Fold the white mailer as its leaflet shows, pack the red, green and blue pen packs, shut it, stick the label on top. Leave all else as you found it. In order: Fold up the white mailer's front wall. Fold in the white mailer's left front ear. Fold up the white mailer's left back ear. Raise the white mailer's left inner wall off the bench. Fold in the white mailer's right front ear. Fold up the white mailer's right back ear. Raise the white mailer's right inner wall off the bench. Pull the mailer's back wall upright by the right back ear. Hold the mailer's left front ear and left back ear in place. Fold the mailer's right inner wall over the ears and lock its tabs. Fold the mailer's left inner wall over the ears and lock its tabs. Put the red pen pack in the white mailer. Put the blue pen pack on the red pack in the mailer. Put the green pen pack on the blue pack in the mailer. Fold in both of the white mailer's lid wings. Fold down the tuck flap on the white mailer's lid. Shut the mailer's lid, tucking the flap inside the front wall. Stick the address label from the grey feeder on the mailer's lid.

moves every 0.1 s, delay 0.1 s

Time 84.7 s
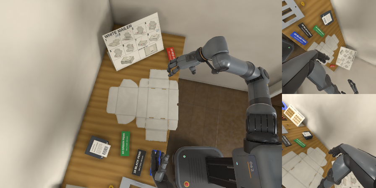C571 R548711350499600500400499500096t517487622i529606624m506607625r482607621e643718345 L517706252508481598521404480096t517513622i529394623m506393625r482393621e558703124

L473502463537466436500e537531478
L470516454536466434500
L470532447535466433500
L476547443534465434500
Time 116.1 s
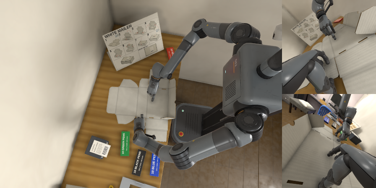C571 R520825362499600498461498408058t516495624i528595626m506545564r486543557e589737435 L497829308499600510510510401028t517485608i527423609m506456575r487459567e541714253

Rt501521502i499485501
Rt501520502i499486501 L498503504
Rt501519502i499487501 Lt501498500
Rt501518502i499488502 L499501504
Rt501517502i499489502 L499498504
Rt501516502i499490501 L499494505
Rt501518502i499488501 L499490506t501497499
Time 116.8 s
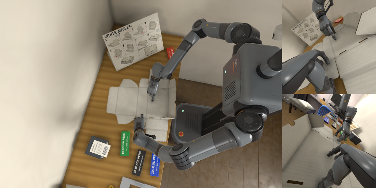C571 R520825362499600498461498408058t516495624i528594627m506545564r486543557e589737435 L497828308499600510510510401029t517485609i527423609m506456575r487459567e541713252

Rt501521502i499485501 L499488507t501497498
Rt501520502i499486501 L499486509t501496498
Rt501519502i499487501 L499485512
Rt501518502i499488501 L499484515t501496498
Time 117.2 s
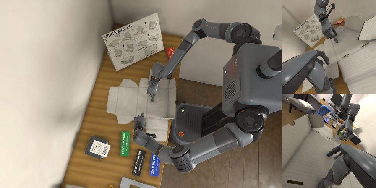C571 R520825362499600498461498408059t516495624i528595626m506545564r486543557e589737435 L497822309498600510510510401029t517486609i527423609m506456575r487459567e541709250

Rt501517502i499489501 L500484519t501495498
Rt501516502i500490501 L500487522t501495498
Rt501515502i500491501 L500490524
Rt501514502i500492501 L500495524
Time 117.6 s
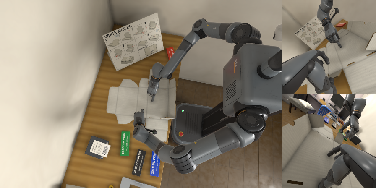C571 R520825362499600498461498408059t516495624i528595626m506545564r486543557e589737435 L497814315498600510510510401027t518483607i527423609m506456575r487459567e540702250

Rt501513502i500493501 L495503506
Rt501512501i500494501 L489513479t499500500
Rt501511501 L487521463505503500500t498502501
Rt501510501i500494501 L492524461511508500500
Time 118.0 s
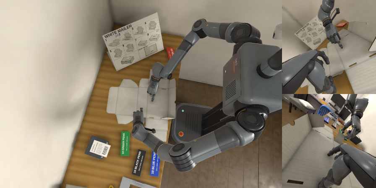C571 R520825362499600499461498408059t516495623i528596626m506545564r486543557e589737435 L494816311499599512507512401025t518481606i527423609m506456575r487459567e540705250

Rt501509502i500495501 L497525472509507500500t499503501
R501514501t501507501i500497500 L499526489504503500500
Rt500506501i500499500m500499502r500499502 L499518509
Ri500499500m500499503 L500507524
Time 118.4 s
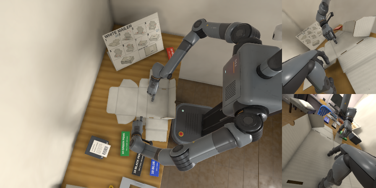C571 R520825362499600498461498408059t516494623i528595626m506545564r486543557e589737435 L495825304500598521501521402027t517484607i527423609m506456575r487459567e542715251

Rt500506501i500500501r500499503 L499494525
Ri500501500m500500503 L499483518
Rm500500503r500499503 L498478516
R501514502t500508501i500498500 L498480520
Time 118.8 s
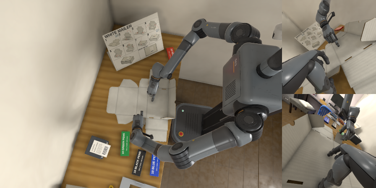C571 R520825362499600498461498408058t516495623i528595626m506544567r487542560e589737435 L495820314500598520501520402027t517484607i527423609m506456575r487459567e541713253

Rt501510501i500496500m500500499r500500499 L499486524
Rt501508501i500498500 L500492526
Rt500506501i500499500 L500498528
Rm500500501r500500501 L500504529t501500500
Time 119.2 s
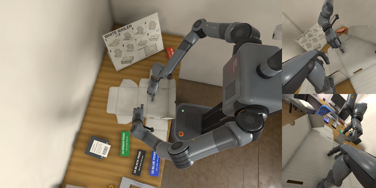C571 R520825362499600498461498408059t517494623i528596626m506544567r487542560e589737435 L496814324500598521501521402028t517484607i527423609m506456575r487459567e539708254

Ri500499500 L499509526
Rt500505501i500501500m500500502r500499502 L499514522
Rm500500503r500499502 L499517518
Rr500499503 L499519514
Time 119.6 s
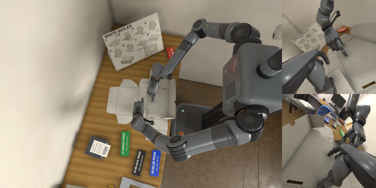C571 R520825362499600498461498408059t516494623i528596626m506544569r487541561e589737435 L497818335500598521501521402028t518484607i527423609m506456575r487459567e538712260

Rm500500502 L499518509t500500501
Rt500504501m500500502r500500502 L499516506
L498502498
Rr500500501 L497484490t499500500
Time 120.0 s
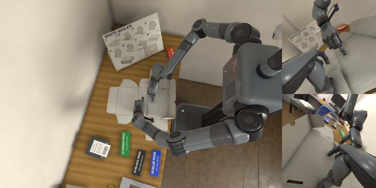C571 R520825362499600498461498408059t517495623i528596626m506544572r487540564e589737435 L497824338500598521501521402028t518484608i527423609m506456575r487459567e539718266

Rt500501501m500500501 L495472481
L495469476
L495470470
Rt500504501i500500499 L496472464
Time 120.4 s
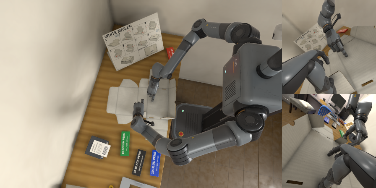C571 R520825362499600498461498408059t516494624i528595626m506544573r487540565e589737435 L496812330499598521501521402028t517484608i527423609m506456575r487459567e538709257

Rt501508501i500496500m500500498r500500498 L505486460499500499500
Rm500500497r500500497 L517506457498500499500
Rt500506501i500497501m500500497 L524518456497501499500
Rt500505501i500498501m500500497r500500497 L526520456496501499500
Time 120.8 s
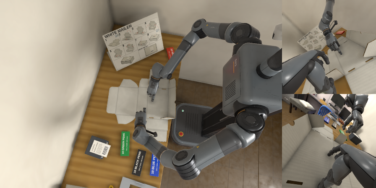C571 R520825362499600498461498408060t517494623i528595625m506544571r487540562e589737435 L501808312499598519501519402028t517484608i527423609m506456575r487459567e542700244

Rt500504501i500499501r500501499 L526520457496500499500e515497479
Ri500501500m500500499 L526520456497500499500
Rt500503501m500500501r500500502 L525519456497500499500
Rm500500502 L525520457496500499500
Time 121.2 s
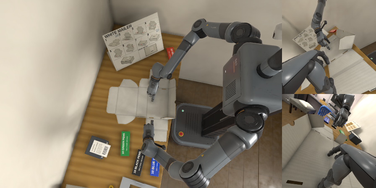C571 R520825362499600498461498408059t516494623i528595626m506544569r487541561e589737434 L513816292500599514501514401028t517484608i527423609m506456575r487459567e549700234

Rm500500502 L518524470
Rm500500502r500500501 L507530488
Rt500502500r500500501 L499526499
Ri500502500r500500502 L497517501
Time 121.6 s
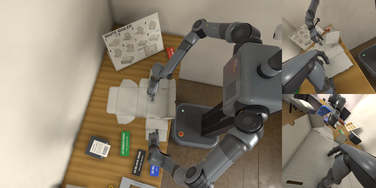C571 R520825362499600498461498408059t516494624i528595626m506544571r487541563e589737434 L520827282500599511501511401028t517484608i527423609m506456575r487459567e554705230

Rm500500501 L497509500
hold
Rm500500501
Rm500500501 L498504501500500500500
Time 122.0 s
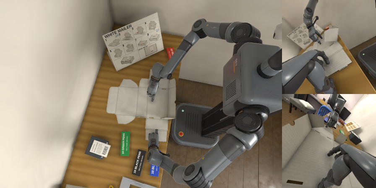C571 R520825362499600498461498408059t516494623i528595626m506544572r487541565e589737434 L520829282500599510501510401027t517484607i527423609m506456575r487459567e553708231

Lt501501500
Rr500500501
L499503504t501501501
L499502507
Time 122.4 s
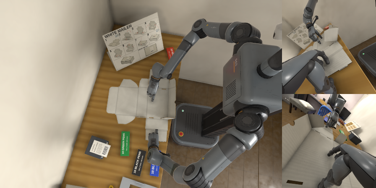C571 R520825362499600498461498408059t516494623i528595626m506544573r487541565e589737434 L520829282500600510501510400027t517484607i527423609m506456575r487459567e553708231

L499502510
L499502510
hold
L498503503
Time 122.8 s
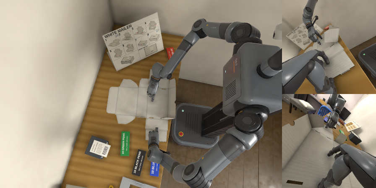C571 R520825362499600498461498408059t516494623i528595626m506544573r487541566e589737434 L520829285500600510501510400028t518485608i527423609m506456575r487459567e553708232

hold
Lt499499500
hold
L498503503
L498503504
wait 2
L498499505t499499500
L498496505
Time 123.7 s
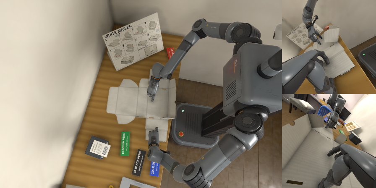C571 R520825362499600498461498408059t516493623i528595626m506544573r487541566e589737434 L520829285500600510501510400028t518485608i527423609m506456575r487459567e553708232

L498492506
L498489506t499498499
L498487508t499497499
L498485510t499497498
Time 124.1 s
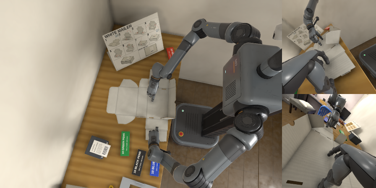C571 R520825362499600498461498408060t516493623i528595626m506544573r487541566e589737435 L520826286500600510501510400029t517486609i527423609m506456575r487459567e553706231

L498483514t500496498
L498483517
L499484520t500495498
L499488519
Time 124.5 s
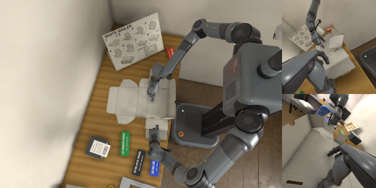C571 R520825362499600498461498408060t516493623i528595626m506544573r487541566e589737435 L520819288499600509502509400030t517486609i527423609m506456575r487459567e554700229

L499499504t500494498
L499511485503501499500t499495498
L498517473510500499500e508516495
L496517470515499500500t500501500
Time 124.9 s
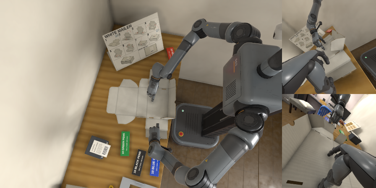C571 R520825362499600498461498408059t516494623i528595626m506544573r487541566e589737434 L521817288500599511501511401025t517481606i527423609m506456575r487459567e554699229

L497520481512500500500t501503501
R501514502 L498522497505500500500
L499515516t500502501
L500504528
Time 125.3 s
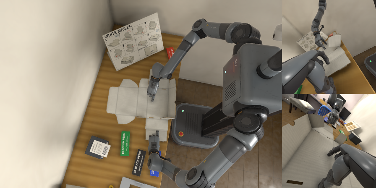C571 R520825362499600498461498408059t516493623i528595626m506544573r487541566e589737435 L521826282500596526501526404027t517483607i527423609m506456575r487459567e556711230

L500490524
L500478520
L498476517
L498477518
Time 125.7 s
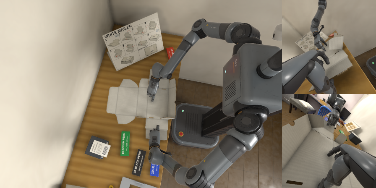C571 R520825362499600498461498408060t516493623i528595626m506544573r487541566e589737435 L521822290500597526501526403028t517484608i527423609m506456575r487459567e555707229

L499481521
L499483523
L499481528
L500477533
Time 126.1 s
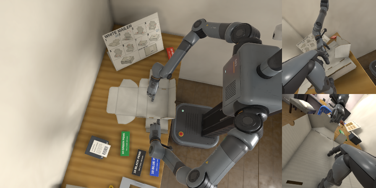C571 R520825362499600498461498408060t516493623i528595626m506544573r487541566e589737435 L522812298500597526501526403028t517484608i527423609m506456575r487459567e555702228

L500478536t500499500e492488506
L500482538
L501488543
L501494548
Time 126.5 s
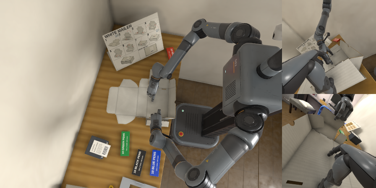C571 R520825362499600498461498408060t516493623i528595626m506544573r487541566e589737435 L523803313500597526501526403027t517484608i527423609m506456575r487459567e553697230

L501503548
L501507541
L499494517500500500500
L497477493t500501501
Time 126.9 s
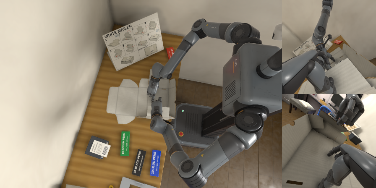C571 R520825362499600498461498408060t516493623i528595626m506544573r487541566e589737435 L525802333500597526501526403027t517483607i527423609m506456575r487459567e548703237

L495468482
L496473483500499499500t500503502i500498502
L498500494495496499500t500510509i500492509
L500529506491493498500t500513514i501487516
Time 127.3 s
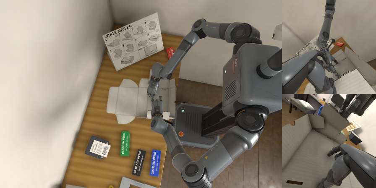C571 R520825362499600498461498408060t516493623i528595626m506544573r487541566e589737435 L524790328499597526502526403028t517485609i527423609m506456575r487459567e549692233

L501543512489491498500t500515512i501485512
L501545512488490498500t500512506i501488505
L502545512488490499500t500507502
L502544511489491499500
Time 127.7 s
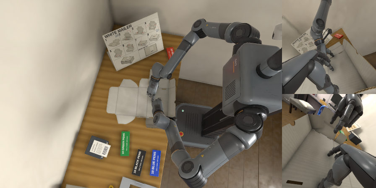C571 R520825362499600498461498408060t516493623i528595626m506544573r487541566e589737435 L525805331500599510514510402055t517502623i528405625m506456575r487459567e548705236

L500541507493494499500t500502500
L498536503
L498525500
L498515499
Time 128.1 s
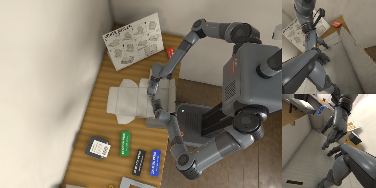C571 R520825362499600498461498408060t516493623i528595626m506544573r487541566e589737435 L526824334501600499523499403060t517505624i528402625m506456575r487459567e550722243

L498511500
L498512499
L498515499
R501514502 L498519498i500498500
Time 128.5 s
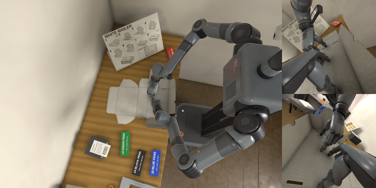C571 R520825362499600498461498408060t516493623i528595626m506544573r487541566e589737435 L526825334500600501523501403060t516507623i528404625m506456575r487459567e550723243

Lt500497501i500496500
Lt501495501
Li501494500
Lt501494501
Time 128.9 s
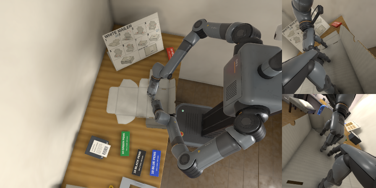C571 R520825362498600498461498408059t516494623i528595626m506544573r487541566e589737434 L526825335500600503523503403061t516509623i528406625m506456575r487459567e551723244

Li501493499
L498518497497499500500t501494502i501493498
L498517497t501493502i501493498
R501514502 Li501492498
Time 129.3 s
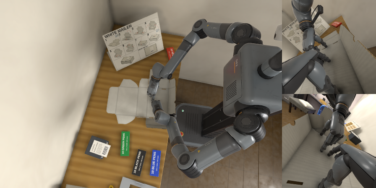C571 R520825362498600498461498408059t516494623i528595626m506544573r487541566e589737435 L526825334500600502523502403061t517508623i528404626m506456575r487459567e550723244

Lt500493502i500498500
L498517498t500489502i500505501m500500497r500500498
Lt500484502i499512501r500500497
R501511503t501508501i500499500 Lt501476502i499519501m500500497
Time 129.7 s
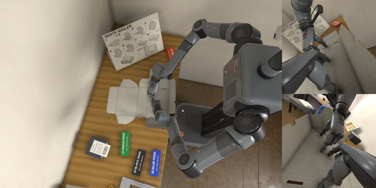C571 R520825362499600498461498408059t516494623i528595626m506544573r487541566e589737435 L526825335500600502523502403061t517507624i528403626m506456574r487459566e550723244

R503494508t501521502i499486501m500500499r500500499 Lt501473502i499521501m500500497r500500497
R506476513501501499500t502535500i498470500m500500497r500500497 Lt501476503i499518502m500500497r500500497
R512464517498508501500t503541495i497461495 Lt501480503i499514502m500500497
R522465519496516502500t503533491i498469491m500500497r500500497 L499517495t501484502i500510501m500500497r500500497
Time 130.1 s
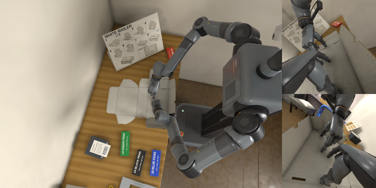C571 R522818365499600499459499409023t517520625i526574626m506544571r487541564e595733442 L526825335501600502523502403060t516507623i528405626m506456570r487459562e551723243

R525468518496519502500t499477498i502521497m500500504r500500504 Lt501485502m500500497
R515480511497512501500t498470496i503526493m500500505 Lt501484502m500500497r500499497
R503494504t499480488i502517488r500500504 Lt501486502i500509501m500500497
Rt500501488i500499491r500500501 Lt501488502i500507501r500499498
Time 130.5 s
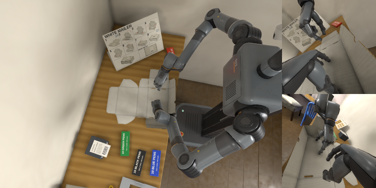C571 R531807371496600495442493419027t518517621i526577621m506544573r487540566e609731449 L526825335500600502523502403060t516507623i528404626m506456566r487459559e551724244

Rt500510497i499491498m500500498r500500498 L497502500500500499500t501490502i500505501m500499498r500499498
Rt501519495i499482493m500500497r500500497 Lr500499499
Rt502522493i499479489m500500497r500500497
Rt502518489i499484488m500500497r500500497 Lt500493501
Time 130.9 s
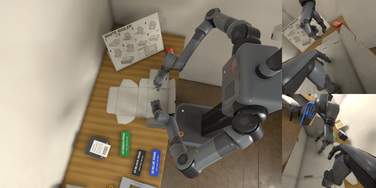C571 R530807371496600495442494419016t518524611i526569611m506544573r487541565e609731449 L525825335501600502523502403055t517503624i528409626m506455564r486458556e550723244

Rt501509494i500495496m500500497r500500497 Li500501500
Rt498481503i501516507m500500503r500500502 Lt500495501i500501500
Rt498478506i502519507m500500505r500500505 Lt500496501i500499500m500500501
Rt498480504i501518505 Lt500498500i500498499m500500502r500500501
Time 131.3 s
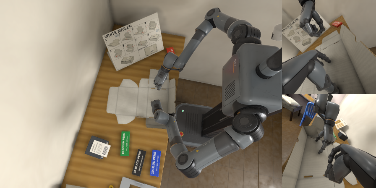C571 R531807371496600495442493419000t519536604i525558603m506544570r487540562e609731449 L526825335501600502523502403054t517502624i528408626m506455563r486457557e550723244

R500500501500501500500r500500502 L500505499t500499500i501497499m500501503r500501503
R505494504499504501500t500496500 L502511497499500501500m500501503r500501503
R512490508498508502500 L504518495498501502500t500499500m500500503r500501503
R524497511499513501500 L505519494t500499500i500497500m500500503r500501503
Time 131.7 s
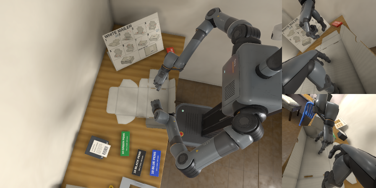C571 R532806372495600494440493421027t517517608i527576608m506544575r487540567e611730450 L525825335500600502523502403055t517504624i528408626m506456566r487458559e550723244

R533506513500517500500 Lm500500503
R537510514500519500500 Lm500500503r500500502
R538510514500520500500 Lt500501500i501497499r500500502
R539510514500520500500 Lm500500502r500500502
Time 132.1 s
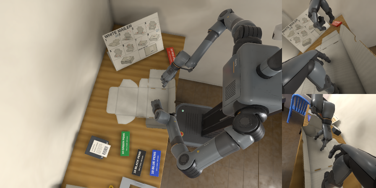C571 R545806377493600494423491437027t517516608i527576608m506544575r487540567e633734449 L526825335499600501523502403055t517504624i528407626m506456570r487459562e551724243

R536512514500518500500
R520522508501511500500 Lr500500501
R501531503 L504519494i500496500m500500501r500500501
R485522501500499499500
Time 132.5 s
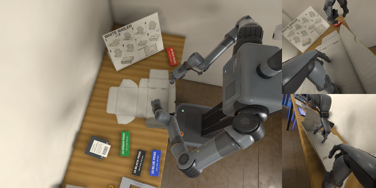C571 R560812382491600496410490457027t517516608i527576608m506544575r487540567e656737439 L526825335499600501523501403056t516504624i528406625m506456572r487459564e551724244

R475507501500496499500 Lm500500501
R472499502500494500500
R472497501500493500500
R469500499500489499500
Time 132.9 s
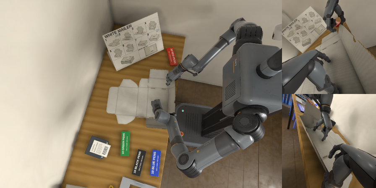C571 R552817383491600496412491453028t518516607i527576608m506544575r487540567e647740440 L526825335499600501523501403056t516504624i528406625m506456573r487459565e551724244

R466502496500485499500 Lr500500501
R470501493500483500500
R478501489499482500500
R485498484499482499500
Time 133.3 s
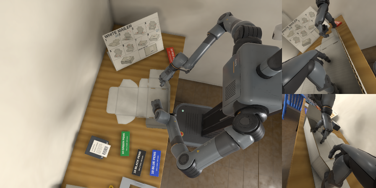C571 R540817381493600495424491436028t518516608i527576608m506544575r487540567e627736447 L526825335499600501523501403056t516504624i528406626m506456573r487459565e551724244

R491494480499481500500
R500490478496479502500
R507487476493478504500
R513490474494478503500
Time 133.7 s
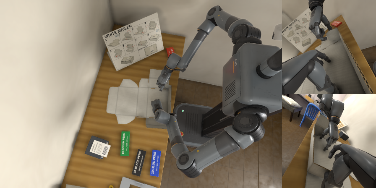C571 R537814373493599490446488417028t517516608i527576608m506544575r487540567e609727451 L526825335499600501523501403056t516504624i528406626m506456573r487459566e551724244

R516494473498478501500
R519499475501480503500
R522503477502484507500t500501499
R521507482502489510500
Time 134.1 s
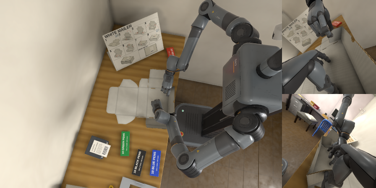C571 R544811362492598484475483405028t517516608i527576608m506544575r487540567e595717451 L526825335499600501523501403056t516504624i528406626m506456573r487459566e551724244

R519509486501494511500
R515510490501498511500
R512510492501501510500
R509510495500502506500
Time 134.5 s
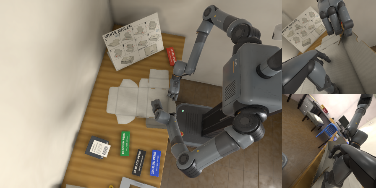C571 R552814355478596486489483402027t517516607i527576608m506544575r487540567e606728450 L526825335499600501523501403056t516504624i528406626m506456573r487459566e551724244

R506509497500501501500
R495502502499500494500
R483493506498500488500e465478505
R477488508498501485500t501499500e454467504
